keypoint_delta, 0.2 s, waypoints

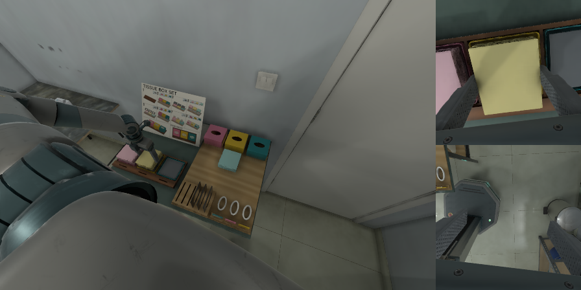R 436 286 12, 0 100 0, 86 0 -52, 128. L -380 774 478, 0 100 0, 94 0 -34, 92. Base. Camera 837, 0 81 59, 100 0 0

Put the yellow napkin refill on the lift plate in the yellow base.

R500500499 L500511500496500502504500499 B500500500
